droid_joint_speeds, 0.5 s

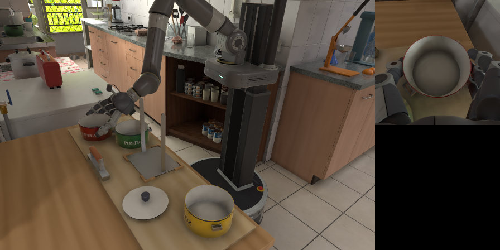R joints 5 49 17 115 36 -48 79, 747 75 54, 81 -4 -58, -5 -100 0, 127, tips 0 -77 176, 30 70 178, 0 73 178, -30 71 178. Torso joints 790. Camera 861 1076 559, -42 -78 -46, -89 45 4

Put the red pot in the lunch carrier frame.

[0.00, -0.05, 0.00, 0.02, 0.01, 0.03, -0.02, 0.29, 0.000, 0.080, -0.003, 0.000, -0.048, 0.000, 0.000, -0.049, 0.001, 0.000, -0.049, 0.000, 0.000]
